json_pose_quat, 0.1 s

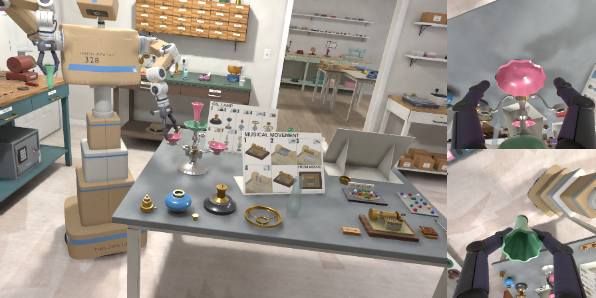R 303 -277 432, 0 0 -100, -64 77 0, 23, tips 0 -20 145, 0 20 146. L 526 266 173, 22 25 -94, -74 67 1, 109, tips 0 63 146, 0 -63 147. Base. Camera 2127 -275 766, -82 44 -36, 43 90 10
{"right": {"position": [0.303, -0.277, 0.432], "rotation": [0.003, 0.338, -0.941, 0.001], "gripper": 0.023, "thumb": [0.000, -0.020, 0.145], "index": [0.000, 0.020, 0.146]}, "left": {"position": [0.526, 0.266, 0.173], "rotation": [0.154, -0.400, 0.901, 0.072], "gripper": 0.109, "thumb": [0.000, 0.063, 0.146], "index": [0.000, -0.063, 0.147]}, "base": [0.000, 0.000, 0.000]}

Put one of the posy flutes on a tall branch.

{"right": {"position": [0.303, -0.278, 0.432], "gripper": 0.009, "thumb": [0.000, -0.004, 0.139], "index": [0.000, -0.001, 0.137]}, "left": {"position": [0.511, 0.281, 0.198], "rotation": [0.130, -0.402, 0.904, 0.062], "gripper": 0.112, "thumb": [0.000, 0.064, 0.146], "index": [0.000, -0.064, 0.147]}}
